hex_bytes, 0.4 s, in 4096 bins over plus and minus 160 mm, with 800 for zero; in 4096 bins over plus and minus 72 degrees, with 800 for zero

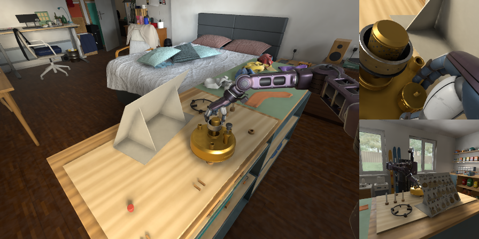R 152 455 622, -1 99 -17, -99 1 10, 40, tips 12 12 105, 20 65 105, 5 66 105, -8 34 55, -18 33 48. Base. Camera 573, -1 58 82, 100 1 0

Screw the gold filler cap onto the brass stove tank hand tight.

80380F7FE8AB7FD40A8008008008008008008008008008008007F380780C7FF818800800800
